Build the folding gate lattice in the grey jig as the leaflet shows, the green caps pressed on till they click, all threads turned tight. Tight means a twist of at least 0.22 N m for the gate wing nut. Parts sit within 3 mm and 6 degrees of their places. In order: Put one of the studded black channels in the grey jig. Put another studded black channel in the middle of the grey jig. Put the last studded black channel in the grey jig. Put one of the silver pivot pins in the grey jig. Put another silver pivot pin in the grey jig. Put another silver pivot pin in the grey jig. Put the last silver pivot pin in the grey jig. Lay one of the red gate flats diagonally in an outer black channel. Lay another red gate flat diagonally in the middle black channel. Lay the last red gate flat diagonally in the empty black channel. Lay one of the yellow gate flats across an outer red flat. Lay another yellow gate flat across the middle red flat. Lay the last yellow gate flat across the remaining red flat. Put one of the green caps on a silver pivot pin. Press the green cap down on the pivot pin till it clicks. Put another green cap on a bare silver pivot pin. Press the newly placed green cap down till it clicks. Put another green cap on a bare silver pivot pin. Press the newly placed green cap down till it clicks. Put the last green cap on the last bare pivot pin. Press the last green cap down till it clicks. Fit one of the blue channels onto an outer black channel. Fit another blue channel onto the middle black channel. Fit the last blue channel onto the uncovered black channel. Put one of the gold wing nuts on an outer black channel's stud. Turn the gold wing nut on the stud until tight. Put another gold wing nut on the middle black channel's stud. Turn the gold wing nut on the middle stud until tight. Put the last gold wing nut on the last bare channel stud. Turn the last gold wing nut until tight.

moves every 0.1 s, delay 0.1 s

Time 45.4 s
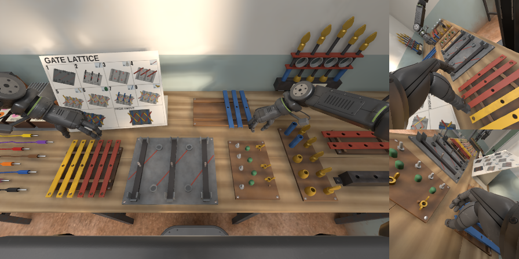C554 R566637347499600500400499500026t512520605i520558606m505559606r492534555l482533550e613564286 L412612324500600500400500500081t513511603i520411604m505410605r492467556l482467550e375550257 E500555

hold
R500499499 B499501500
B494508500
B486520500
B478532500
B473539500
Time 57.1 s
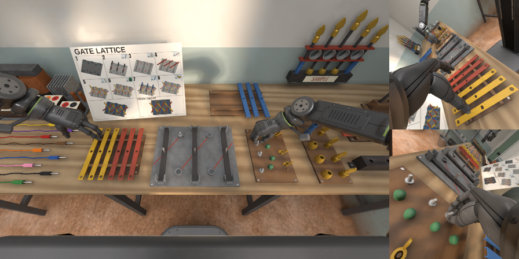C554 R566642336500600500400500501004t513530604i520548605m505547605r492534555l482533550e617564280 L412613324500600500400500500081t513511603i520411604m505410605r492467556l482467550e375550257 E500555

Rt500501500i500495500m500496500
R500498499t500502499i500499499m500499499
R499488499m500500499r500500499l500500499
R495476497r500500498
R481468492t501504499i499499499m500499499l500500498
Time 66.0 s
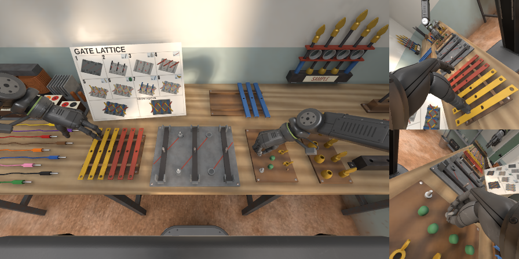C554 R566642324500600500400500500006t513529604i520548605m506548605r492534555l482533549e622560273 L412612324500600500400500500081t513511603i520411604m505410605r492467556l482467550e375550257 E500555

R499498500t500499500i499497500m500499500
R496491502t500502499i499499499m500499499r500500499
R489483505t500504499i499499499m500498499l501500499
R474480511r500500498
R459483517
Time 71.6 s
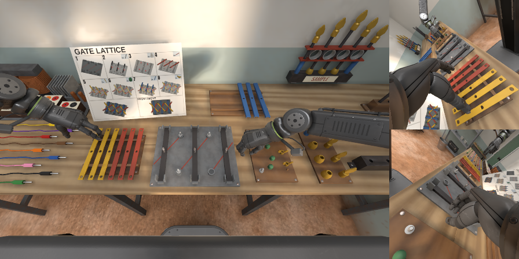C554 R552634318499600501400499501016t513525605i520554605m505554605r492534555l482533550e621556276 L412613324500600500400500500081t513511603i520411604m505410605r492467556l482467550e375550257 E500555

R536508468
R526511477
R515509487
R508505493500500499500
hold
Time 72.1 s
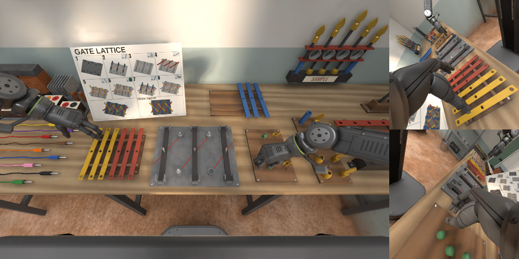C554 R563637308499600500400499500016t513525605i520554605m505554605r492534555l482533550e628556261 L412613324500600500400500500081t513511603i520411604m505410605r492467556l482467550e375550257 E500555

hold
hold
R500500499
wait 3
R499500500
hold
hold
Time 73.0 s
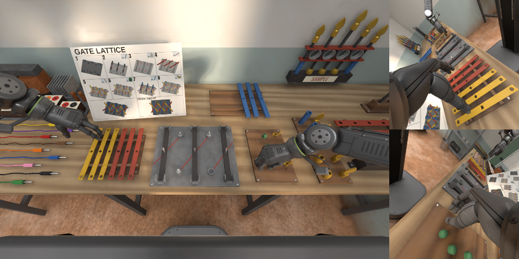C554 R564638307500600500400500500016t513525605i520554605m505554605r492534555l482533550e628556261 L412613324500600500400500500081t513511603i520411604m505410605r492467556l482467550e375550257 E500555

hold
hold
R511498505500498500500
R523497512500496500500e500496502
R538495521500492500500
R547494527500489500500
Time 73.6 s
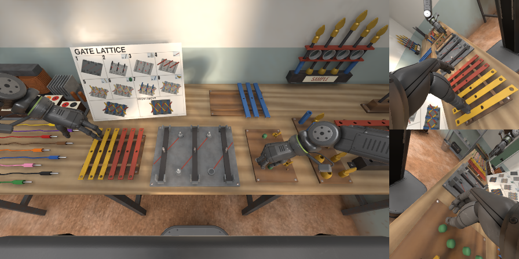C554 R568637310500600500400500498016t513525605i520554605m505554605r492534555l482533550e628556261 L412613324500600500400500500081t513511603i520411604m505410605r492467556l482467550e375550257 E500555

R550494529500487500500
R547495528500488500500
R537500522
R527505515500495500500
R516506508
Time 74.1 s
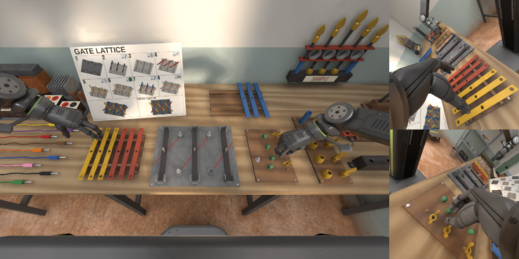C554 R584636319500600500401500485016t513525605i520554605m505554605r492534555l482533550e626556265 L412612324500600500400500500081t513511603i520411604m505410605r492467556l482467550e375550257 E500555

R508504504
hold
hold
hold
hold
R488498497501502500500
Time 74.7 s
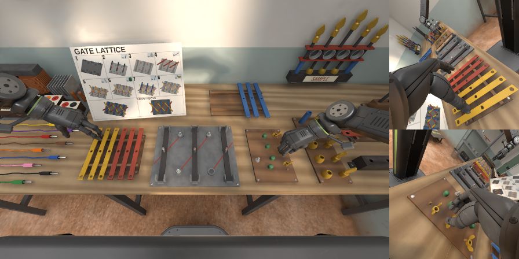C554 R588637322500600500402500482016t513525605i520554605m505554605r492534555l482533550e626557267 L412612324500600500400500500081t513511603i520411604m505410605r492467556l482467550e375550257 E500555

R476497495501504500500
R460495493500508500500e500496501
R450493491500511500500e500495501
R447494491500513500500e499494504
R450496491501512501500
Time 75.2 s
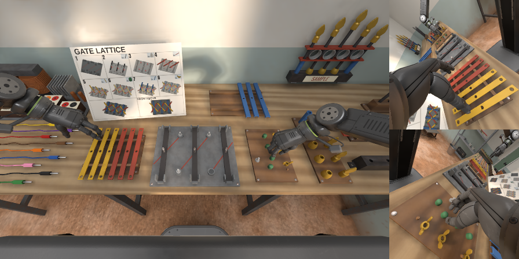C554 R576636320501600500400501491016t513525605i520554605m505554605r492534555l482533550e626556267 L412612324500600500400500500081t513511603i520411604m505410605r492467556l482467550e375550257 E500555

R460501493501509501500
R471505494
R483505496
hold
hold
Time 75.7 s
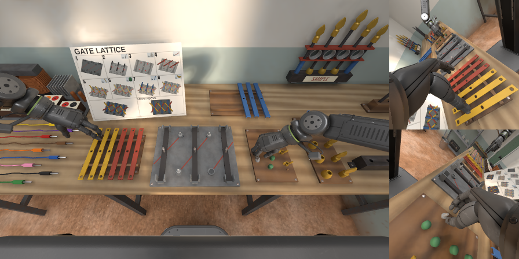C554 R563637318500600501400500500016t513525605i520554605m505554605r492534555l482533550e625556269 L412612324500600500400500500081t513511603i520411604m505410605r492467556l482467550e375550257 E500555

hold
hold
R501503499499500500500
R501507499
R501511499
R501513499
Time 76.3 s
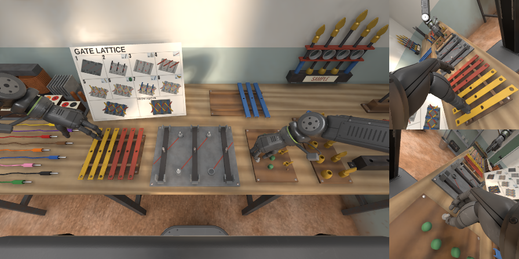C554 R563639318500600500400500501016t513525605i520554605m505554605r492534555l482533550e624556270 L412612324500600500400500500081t513511603i520411604m505410605r492467556l482467550e375550257 E500555

R501510499
hold
hold
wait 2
R500501500t500506500i500496500m500496500
R500502500
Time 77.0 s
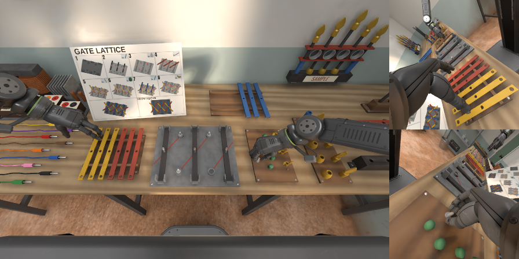C554 R563642318500600500400500501016t513525605i520554605m505554605r492534555l482533550e624558271 L412612324500600500400500500081t513511603i520411604m505410605r492467556l482467550e375550257 E500555

Rm500496500
R500501499t500505500i500496500m500495500
Rt500505500i500496500
Rt500505500i500496500m500495500
R500500499t500502500i500495500m500495500
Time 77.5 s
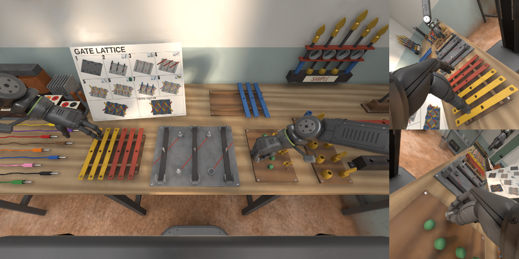C554 R563642318500600500400500501003t513532605i520548605m505547605r492534555l482533550e623558271 L412612324500600500400500500081t513511603i520411604m505410605r492467556l482467550e375550257 E500555

R499498499t500503499i500499500m500499500
R494490498t500505498m500500499r500500499l500500499
R486482495t500505498
R470480491t500503499r500500498
R453483487t500503499l501500499e491490519
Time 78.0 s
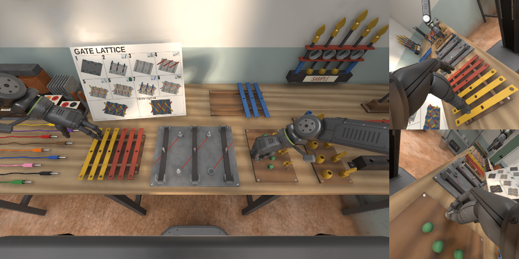C554 R561640317500600500400500501001t513534605i520548606m505547605r492534554l482533549e624557271 L412612324500600500400500500081t513511603i520411604m505410605r492467556l482467550e375550257 E500555

R441489484
R435493482
R433495481500499501500e473501539
R434496480e470504539
R439498481
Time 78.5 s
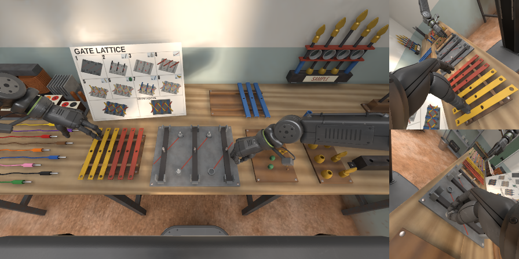C554 R540636312501600500400501500001t513534604i520548606m505547605r492534553l483533548e618554282 L412612324500600500400500500081t513511603i520411604m505410605r492467556l482467550e375550257 E500555

R446500484
R458505487
R470508490
R483507494
hold
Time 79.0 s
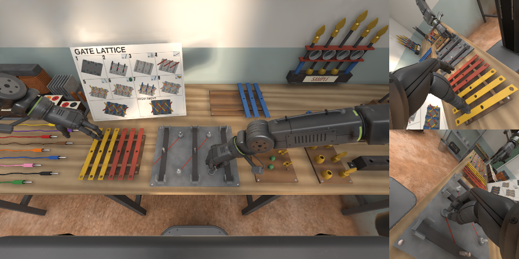C554 R520637307500600500400500500001t513534604i520548606m505547605r492534553l483533548e607558294 L412613324500600500400500500081t513511603i520411604m505410605r492467556l482467550e375550257 E500555

hold
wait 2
R500500499
hold
R501501499
R502503498
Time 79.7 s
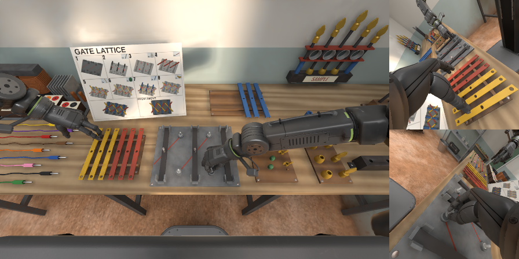C554 R518638306500600500400500500001t513534604i520548606m505547605r492534553l483533548e605559295 L412613324500600500400500500081t513511603i520411604m505410605r492467556l482467550e375550257 E500555

R502506498
R502508498
R501507499
hold
hold
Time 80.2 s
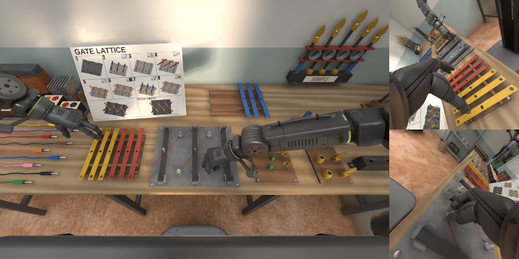C554 R518641306500600500400500500001t513534604i520548606m505547605r492534553l483533548e605561295 L412613324500600500400500500081t513511603i520411604m505410605r492467556l482467550e375550257 E500555

hold
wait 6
R501501498t500502499 L512507500t500495501i500508501m500506500
R501503498t500497500i500502500m500502500r500500501l500500501 L525515501t500489501i500514501m500511500
Rt500493500i500505499m500506500r500500502 L540526502t500489501i500514501m500512500
Rt500491500m500507500 L551533503t500487500i500511500m500512500
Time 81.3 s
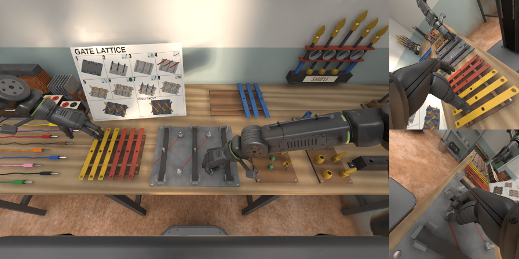C554 R518641306500600500400500500001t513534604i520548606m505547605r492534553l483533548e605561295 L415615324500600500400500501076t513506604i520419605m505416605r492467556l482467550e376550258 E500555

Rt500493500i500504500l500500501 L558538503t500488500i500511500m500512500
L561539503t500488500i500511500m500512500
L558538502t500487500i500511500m500512500e517508538
R501497499 L551536501t500489500i500505500m500512500e518508536
R502486500 L539531500t500491500i500506500m500505500
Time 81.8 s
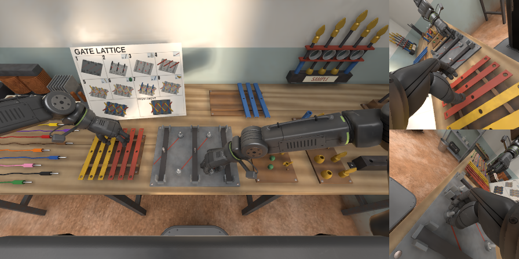C554 R518642306500600500400500500016t512525604i520554606m505554605r492534555l482533550e605562295 L436629326500600499400500501040t513488605i520436606m505434605r492467556l482467550e380553271 E500555

R505473502 L527526500t500497500i500504500m500505500
R519468511500502500500e516476488 L515518500t500497500
R535471521500504500500e524475479 Lt501489497i499506498m500508498r500500499l500500499
R550480531500506500500 Lt500499500i500501500m500501500l501500500
R558488536500506500500 Lt500501500
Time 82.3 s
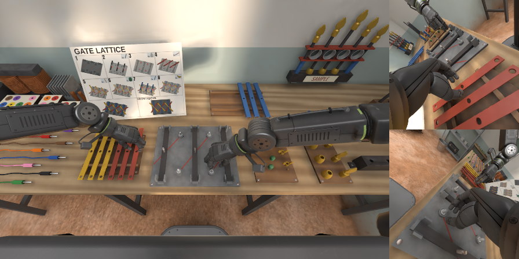C554 R523633309500600500400500501016t513525604i520554606m505554605r492534555l482533550e609555291 L446638326500600499400500501022t513478604i520443605m505443605r492467556l482467550e385555279 E500555

R562493539500506500500
R564496540500506500500 L501499499
R564496540500506500500
R564496540500507500500
R564496540501507500500e507500489
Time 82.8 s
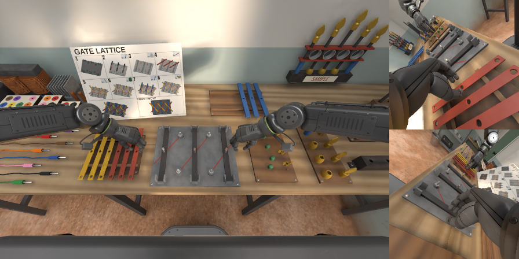C554 R544630322500600500400500509016t513525604i520554606m505554605r492534555l482533550e619555279 L446639326500600500400500500023t513479604i520443606m505443605r492467555l483467550e385555279 E500555

R563496539501506499500e504502493
R558497537501505499500e500502500
R552497533e497503505
R542498526
R532498520
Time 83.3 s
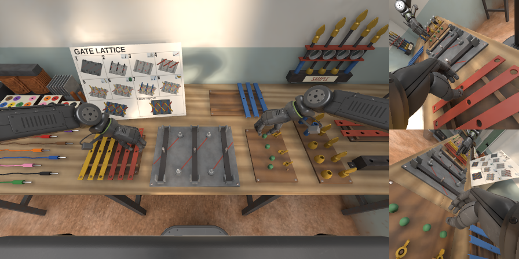C554 R570629339500600500402500517016t513525604i520554606m505554605r492534555l482533550e621556276 L446639326500600500400500500023t513479604i520443606m505443605r492467555l483467550e385555279 E500555

R520498512
hold
hold
hold
hold
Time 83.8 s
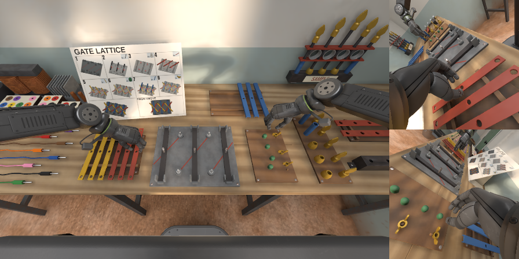C554 R578629345500600500402500518016t513525604i520554606m505554605r492534555l482533550e620556277 L446639326500600500400500500023t513479604i520443606m505443605r492467555l483467550e385555279 E500555

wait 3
R499499499
L499499498
hold
hold
L500499499
hold
hold
L499503499
L498508498
L498512498
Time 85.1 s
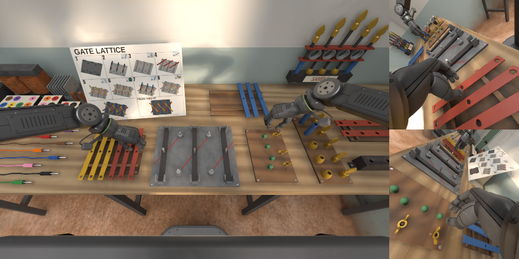C554 R578629345500600500402500518016t513525604i520554606m505554605r492534555l482533550e620556277 L446639326500600500400500500023t513479604i520443606m505443605r492467555l483467550e385555279 E500555

L498514498
L499511498
hold
hold
hold
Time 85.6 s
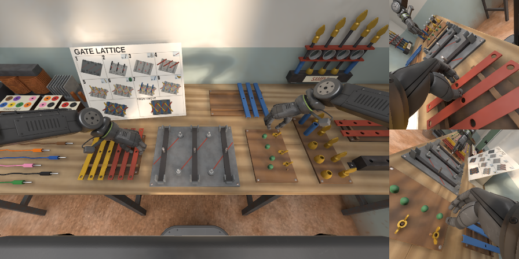C554 R578629345500600500402500518016t513525604i520554606m505554605r492534555l482533550e620556277 L446643325500600500400500500023t513479604i520443606m505443605r492467555l483467550e385558280 E500555

hold
L500500501t500498500i500504500m500503500
L500499502t500496500i500506500m500505500
L500499502t500496500i500506500m500505500
Lt500496500i500506500m500505500
Lt500501500i500501499m500505500
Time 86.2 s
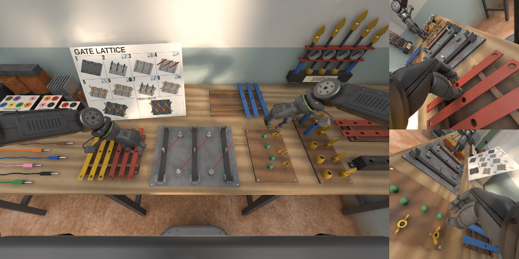C554 R578629345500600500402500518016t513525604i520554606m505554605r492534555l482533550e620556277 L446643326500600500400500500016t513476604i520447606m505447605r492467555l483467550e385558280 E500555

L500497500t500499499i500503499m500501499
L501487500t500493498i499504498m500502498l500500499
L505475499500501500500t501486496i499506498m500503497r500500498l500500498
L520467499500504500500t501485496i499507498m500506498
L537467499500507500500t501491498r500500497l501500498e512484519
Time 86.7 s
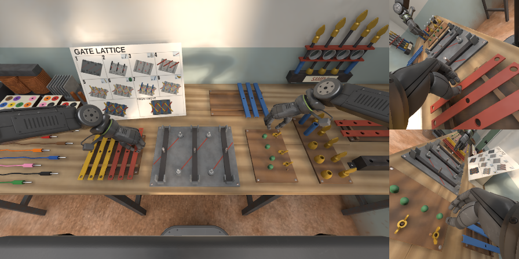C554 R578629345500600500402500518016t513525604i520554606m505554605r492534555l482533550e620556277 L447639326500600500400500501004t513469602i519453604m505451604r492467554l482467549e385557279 E500555

L553476499500512500500i500503499l501500498
L553486499500513501500t499506503i501500501m500500502r500500502l500500502
L538494499t499504503i501500502m500501502
L520497498500505500500i500501502m500502502
Lt500498501i500503500m500504500r500499501
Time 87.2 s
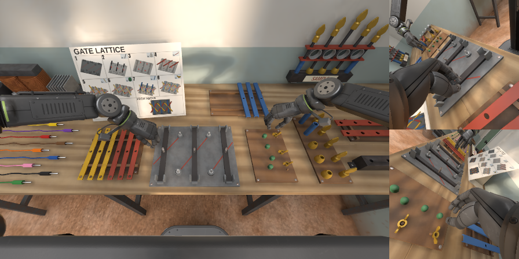C554 R578629345500600500402500518016t513525604i520554606m505554605r492534555l482533550e620556277 L463631326499600500401499514001t513468604i520455605m505454605r492467555l482467550e391552288 E500555

L501499498t500496501i500504500
R499499499 Lt500496500m500502500
Lt500498499m500501500
L497500499t500497498i499502499m500502499
L489502499500498500500t500502499i500497500m500497500
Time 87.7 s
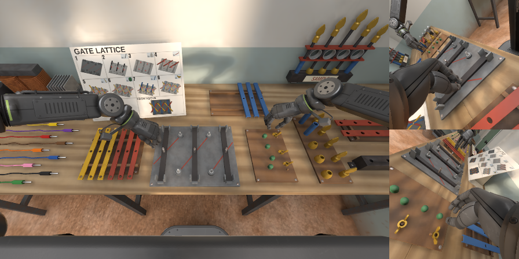C554 R578629345500600500402500518016t513525604i520554606m505554605r492534555l482533550e620556277 L464631326499600500401500515000t513466605i520458606m505457605r492466555l482467550e392552290 E500555

L479504499500496500500t500508500i501490500m500490500
L467507499500493500500t500511500i501485501m500487500
L460509499500491500500i500489500m500489500
L459511499500489499500
L464513499500490499500e487505481
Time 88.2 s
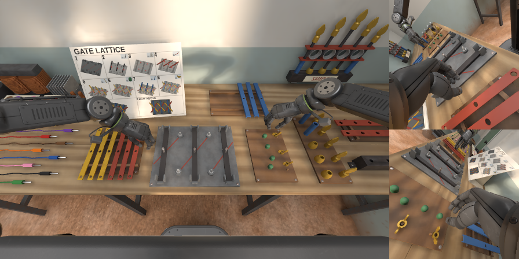C554 R578629345500600500402500518016t513525604i520554606m505554605r492534555l482533550e620556277 L454634326500600499400500508018t513476604i521445606m506445605r492466555l482467550e388554284 E500555

L473514499
L482513499
L490509499
hold
hold
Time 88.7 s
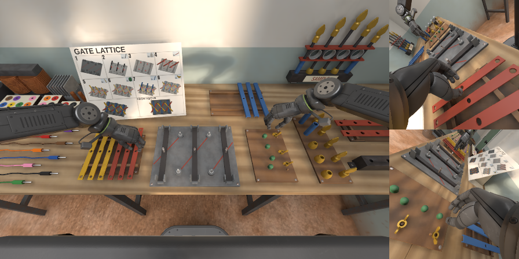C554 R578629345500600500402500518016t513525604i520554606m505554605r492534555l482533550e620556277 L446638326501600499400501500020t513477604i520444605m506444605r492466555l482467550e384556279 E500555

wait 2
L500503498500500501500
L499507497500501501500
L499511497
L499513497
L500510498
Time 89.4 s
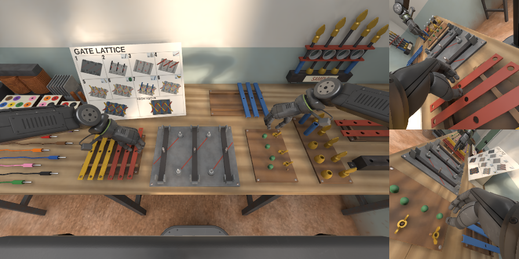C554 R578629345500600500402500518016t513525604i520554606m505554605r492534555l482533550e620556277 L445640326500600499400500501020t513477604i520444605m506444605r492466555l482467550e385557279 E500555

hold
hold
hold
Lt500501501
hold
Lt500499501i500503500m500503500
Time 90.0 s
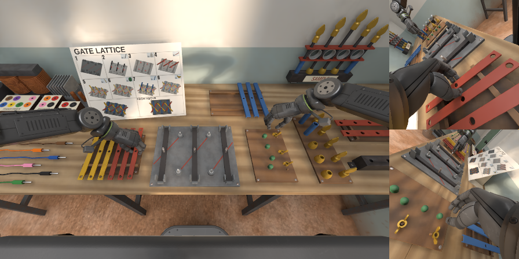C554 R578629345500600500402500518016t513525604i520554606m505554605r492534555l482533550e620556277 L445643326500600499400500501020t513477604i520444605m506444605r492466555l482467550e385558280 E500555

L500500501t500495500i500505500m500505500
L500499503500500499500t500494500i500505500m500505500
L500499503t500494500i499506500m500505500
Lt500495498i499502499m500501499
Lt501490497i499504498m499503498r500500499l500500499
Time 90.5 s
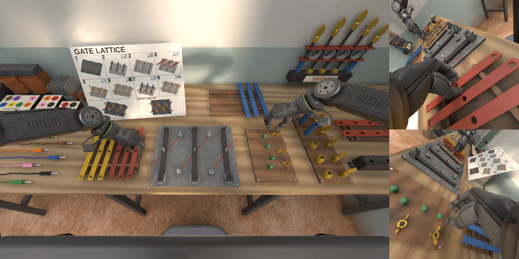C554 R578629345500600500402500518016t513525604i520554606m505554605r492534555l482533550e620556277 L445643327500600499400500501015t513475606i520448606m506448606r492466555l482467550e385558280 E500555

L500498500t501485494i499506497m499505497r500500497l500500498
L501487499t501485495m499506497l501500498
L505474499i499508498m500507498l501500498
L520466499501503500500m500507497r500500498l501500498e502485505
L537466499500507500500r500500498l500500498e511484518
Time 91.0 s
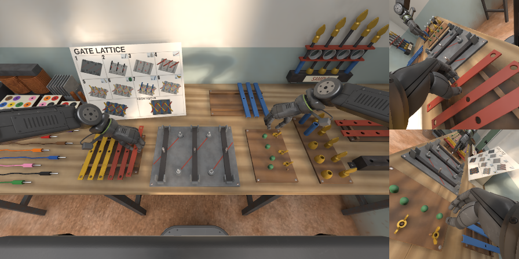C554 R578629345500600500402500518016t513525604i520554606m505554605r492534555l482533550e620556277 L446639327501600499400501501013t512473604i520448605m505447605r492466553l483467548e385557279 E500555

L554475499500512500500r500500498l500500498e522488531
L564485499500516500500e533495541
L570493498500518500500t502486496r500500498l500500498e540498545
L572497498500519500500e547503546
L572499497500520500500e553506545
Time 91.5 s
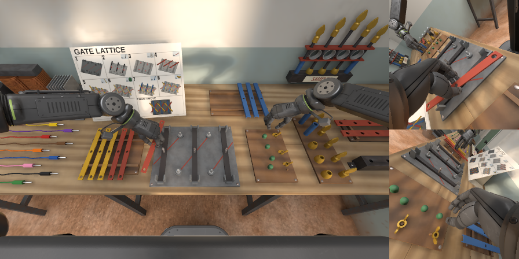C554 R578629345500600500402500518016t513525604i520554606m505554605r492534555l482533550e620556277 L468631327500600499402500519013t512474604i521448606m505448605r492466550l482467545e393553290 E500555

L572498498500520499500r500499498l500499499e556508541
L572499498500520499500e561510538
L572499498500520499500e563510533
L572499498501520499500e567511529
L572499498501519500500r499499499l500499499e570512524
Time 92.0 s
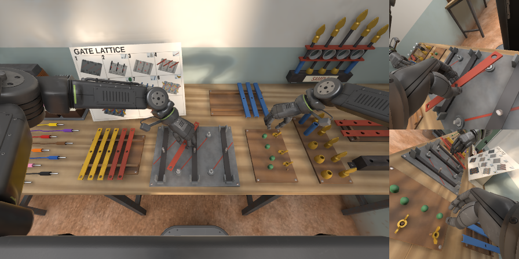C554 R578629345500600500402500518016t513525604i520554606m505554605r492534555l482533550e620556277 L493631327500600499409500542013t512474605i521448606m505448605r492465548l482466544e415555306 E500555

L572498498501515500500e570512518
L570498497500511499500e567512512
L564499497e561511507
L555501498501503499500e553510503
L542505498e542511500
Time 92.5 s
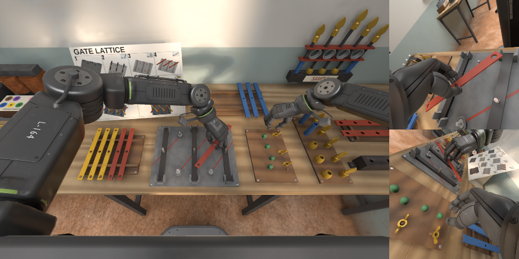C554 R578629345500600500402500518016t513525604i520554606m505554605r492534555l482533550e620556277 L523631326500600499420501560013t512474605i521448606m505448605r491465547l482465543e441560313 E500555

L529508499e530511498
L516508499e519509498
hold
hold
hold
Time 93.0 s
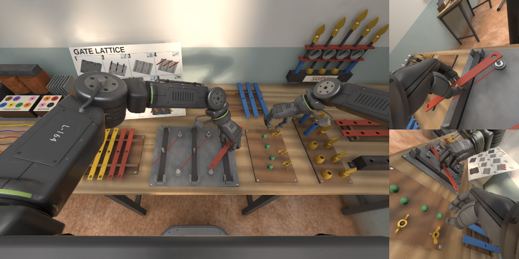C554 R578629345500600500402500518016t513525604i520554606m505554605r492534555l482533550e619556277 L532634326500600499420500560013t512474605i521448606m505448605r491465547l482465543e453563313 E500555

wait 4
L498498499
hold
hold
hold
L497500497499499500500
L496501495499498501500
